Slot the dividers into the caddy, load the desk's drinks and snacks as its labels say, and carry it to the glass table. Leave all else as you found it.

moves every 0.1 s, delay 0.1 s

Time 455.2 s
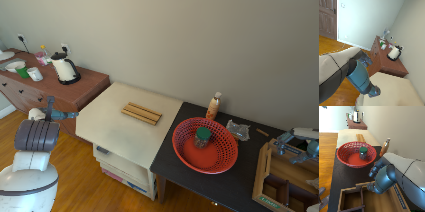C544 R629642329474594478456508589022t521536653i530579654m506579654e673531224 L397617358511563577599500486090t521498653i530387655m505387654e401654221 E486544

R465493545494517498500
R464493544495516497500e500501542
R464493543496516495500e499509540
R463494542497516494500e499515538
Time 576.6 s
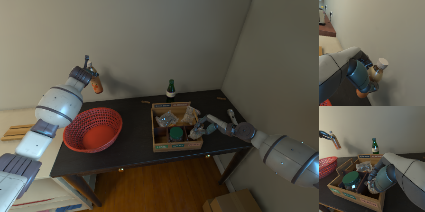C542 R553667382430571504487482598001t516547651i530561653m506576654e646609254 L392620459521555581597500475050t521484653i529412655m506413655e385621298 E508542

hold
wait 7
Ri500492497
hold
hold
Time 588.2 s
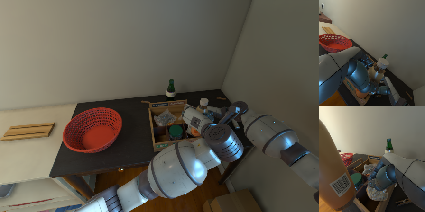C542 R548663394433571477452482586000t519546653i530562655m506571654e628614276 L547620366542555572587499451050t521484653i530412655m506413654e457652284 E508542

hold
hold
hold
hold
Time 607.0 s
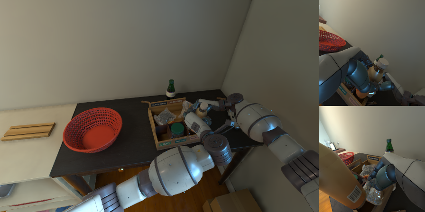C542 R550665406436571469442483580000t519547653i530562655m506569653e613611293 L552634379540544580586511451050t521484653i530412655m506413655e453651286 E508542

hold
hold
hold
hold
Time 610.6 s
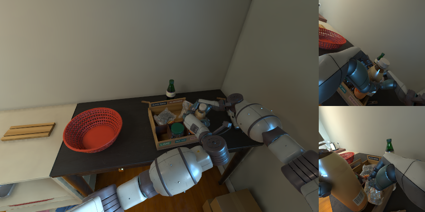C542 R550665406436571469442483580000t519547653i530562655m506569653e613611294 L552640382540545580587509451049t522483653i530413655m506414654e453652285 E508542

L499507505498500500500
L499508505498500500500
L500508505497500499500
L500509505496500499500
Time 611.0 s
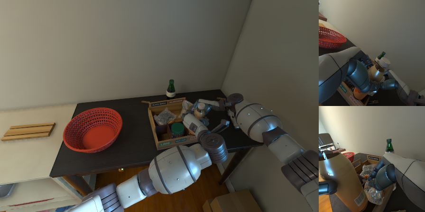C542 R550665406436571469442483580000t519547653i530562655m506569653e613611294 L552641383541546579587507451049t525483653i530412655m506414654e453651286 E508542

L500510505496500500500t498476496
L500511505496500500500
L500513505496500500500t495477496
L500512505496500500500
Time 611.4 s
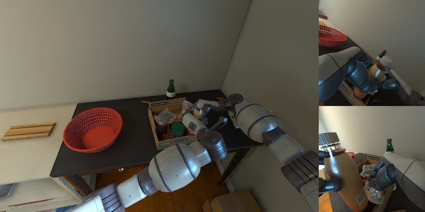C542 R550665406436571469442483580000t519547653i530562655m506569653e613611294 L551643385541550576587504451049t526482653i531412655m506414654e454651286 E508542

L500509504
hold
Lt494477496i499518495
hold
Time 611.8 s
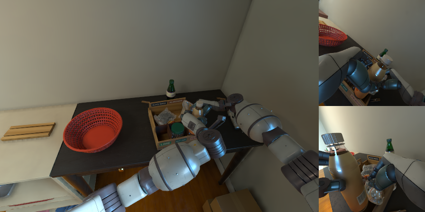C542 R550665406436571469442483580000t519547653i530562655m506569653e613611294 L551644386541551576587503451049t526482653i531411655m506414654e454651286 E508542

hold
hold
Lt493477496i499518496
hold
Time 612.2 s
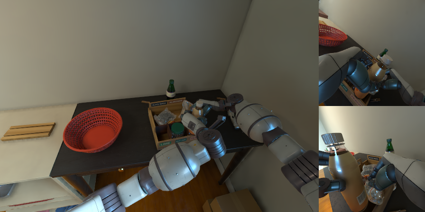C542 R550665406436571469442483580000t519547653i530562655m506569653e613611294 L551644386541551576587502451048t525482653i531412655m506414654e454651286 E508542

hold
hold
hold
hold
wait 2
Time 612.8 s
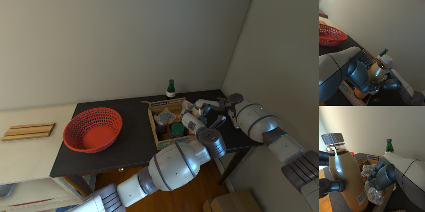C542 R550665406436571469442483580000t519547653i530562655m506569653e613611294 L551644386541551576587502451049t523482653i531411655m506413654e454651286 E508542

hold
Lt494478496m501506499
hold
hold
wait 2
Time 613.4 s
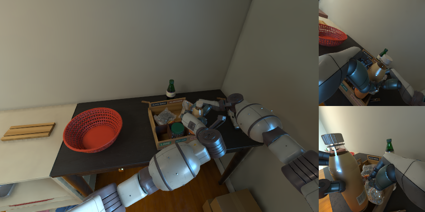C542 R550665406436571469442483580000t519547653i530562655m506569653e613611294 L551644386541551576587502451049t522481653i531411655m507413654e454651286 E508542

hold
hold
hold
hold
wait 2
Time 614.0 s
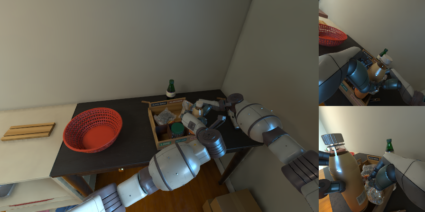C542 R550664406436571469442483580000t519547653i530562655m506569653e613611294 L551644386541551575587502451049t522481653i531411655m507413654e454651286 E508542

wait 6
L501504496504503501500
L501501491508505502500
L500499489510506502500e479501499
L501496489510506502500
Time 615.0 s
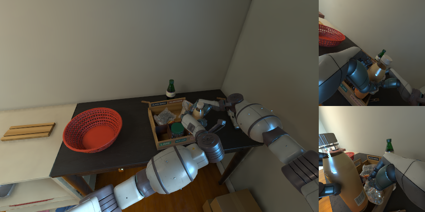C542 R550664406436571469442483580000t519547653i530562655m506569653e613611293 L551643382545545577584507447049t520482653i530412655m507413655e449652285 E508542

L499495490511507503500
L500495489512509503500
Rt504516495i499489496 L499497489513510505500t501477497
Rt503511497i499492497m500501500 L500499489513511506500e468494505
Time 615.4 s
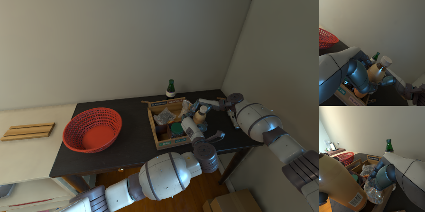C542 R550664406436571469442482580000t519547653i530562655m506569653e613611293 L551642378552536578577520440049t517483652i530413655m507413655e439652284 E508542

Rt503509497i500493497 L500501489513512507500t503476497e467492507
Ri500493498 L500502489513513507500e467491507
L500502489513513507500e469491506
Rt503509498 L500501489512512506500e473490507
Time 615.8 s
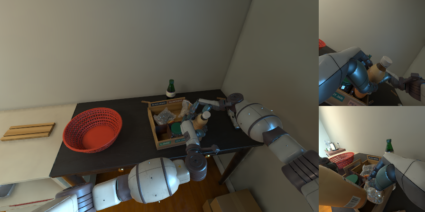C542 R550664406436571469442483580000t519547653i531562655m506571654e613611293 L552642373562528574564538433049t517483653i530413655m507414655e427649287 E508542

L500501493508508504500
Lt504476497
Rt504510497 L501500499
Rt504509498 Lt505475497
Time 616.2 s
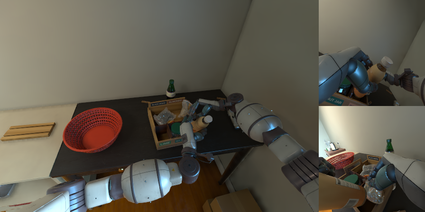C542 R550664406436571469442483580000t519547653i531562655m506571654e613611293 L553642372566525571557544431049t517483653i530413655m507414654e422647288 E508542

hold
hold
Lt505475497i499516496m499505499
hold
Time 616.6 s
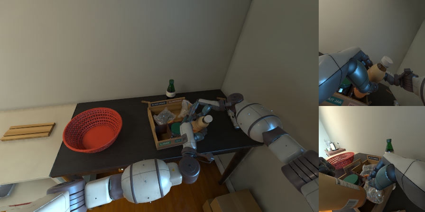C542 R550665406436571469442483580000t520547654i531562655m506571654e613611293 L553642372566525571557544431049t518483653i530413655m507414654e422647288 E508542

hold
L500500499501500500500
hold
Rt502510497
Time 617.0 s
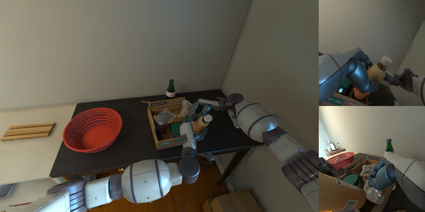C542 R550665406436571469442483580000t520546654i531562655m506571654e613611293 L553643371566525571557545431049t520483653i529413655m506414654e422647288 E508542

hold
hold
hold
hold
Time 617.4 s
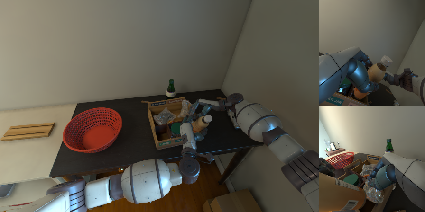C542 R550665406436571469442483580000t520546654i531562655m506571654e613611293 L553643371566525571557545431049t520483653i529413655m506414654e422647288 E508542

hold
hold
Lt505475496
hold
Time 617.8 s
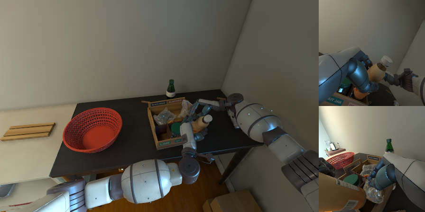C542 R550665406436571469442483580000t520547654i531562655m506571654e613611293 L553643371566525571557545431049t520483653i529413655m506414654e422647288 E508542

hold
hold
hold
hold
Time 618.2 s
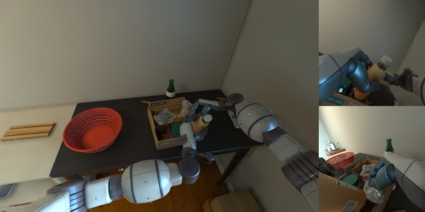C542 R550665406436571469442483580000t520547654i531562655m506571654e613611293 L553643371566525571557545431049t521483653i529413655m506415654e422647288 E508542

hold
hold
hold
hold
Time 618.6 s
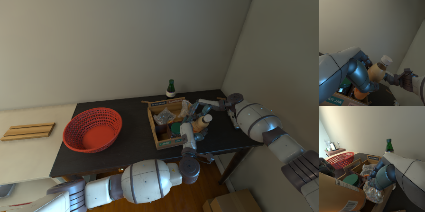C542 R550665406436571469442483580000t520546654i531562655m506571654e613611293 L553643371566525571557545431049t521483653i529413655m506415654e422647288 E508542

hold
hold
hold
Lt502475496
hold
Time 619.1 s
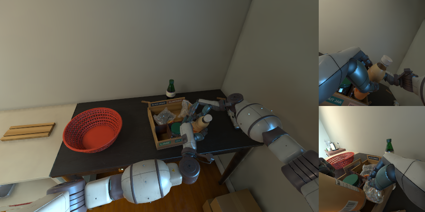C542 R550665406436571469442483580000t520546654i531562655m506571654e613611293 L553643371566525571557545431049t521483653i529413655m506415654e422647288 E508542

hold
L500501501501500500500
L501504503502500500500
L501505504
